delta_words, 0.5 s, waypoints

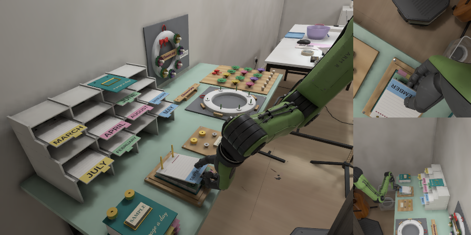R 46 468 460, -69 50 53, 44 86 -25, 15, tips 15 31 124, 23 62 125, 6 59 124, -10 40 65. Base. Camera 518, -3 53 85, 100 5 0

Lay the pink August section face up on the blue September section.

R right 30 up 30 near 20 tipaway 0 open 2t500500500i500500500m500505501r500500500 B500500500
